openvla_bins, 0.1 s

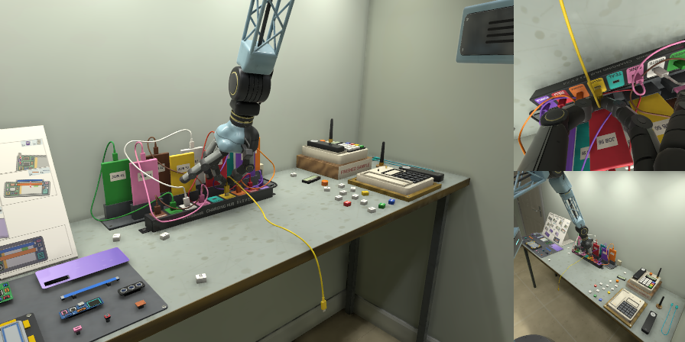R -81 19 1048, -23 82 53, -94 -4 -35, 1, tips 0 -12 176, 30 126 156, 0 12 178, -30 44 184. Base. Camera 1231, 0 -96 -29

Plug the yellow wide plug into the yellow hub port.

128 129 128 128 128 128 0 128 128 128 128 128 128 128 128 128 128 127 128 128 128 128
